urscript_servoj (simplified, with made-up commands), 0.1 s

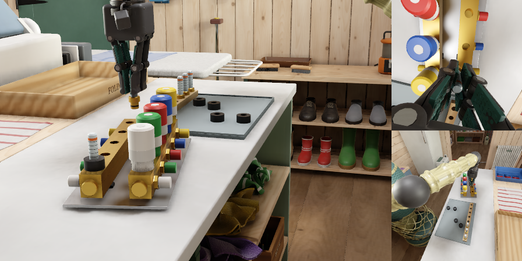R joints 121 11 67 84 -57 -79 -16, 753 131 137, -2 0 -100, 98 -18 -2, 8. Torso joints 502. Camera 471 1144 350, 15 -95 -28, -99 -15 -2
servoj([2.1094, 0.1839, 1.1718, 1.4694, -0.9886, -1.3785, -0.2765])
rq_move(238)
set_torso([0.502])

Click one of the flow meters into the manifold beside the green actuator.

servoj([2.0862, 0.0923, 1.1971, 1.3853, -0.9894, -1.3885, -0.3159])
rq_move(255)
